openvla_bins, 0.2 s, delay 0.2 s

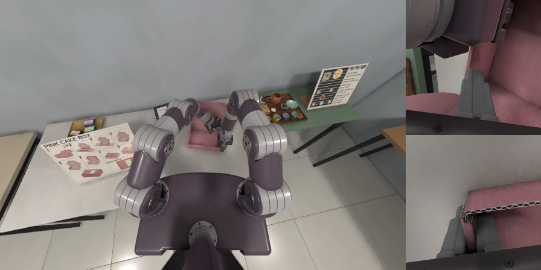R 141 80 923, 4 54 84, -99 -7 9, 14. L 121 -30 908, 61 45 65, -79 25 57, 0. Base. Head 0 60. Camera 868, 0 -50 -87

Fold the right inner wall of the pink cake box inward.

128 128 128 128 128 128 19 129 129 131 128 128 128 0 128 128 128 128 128
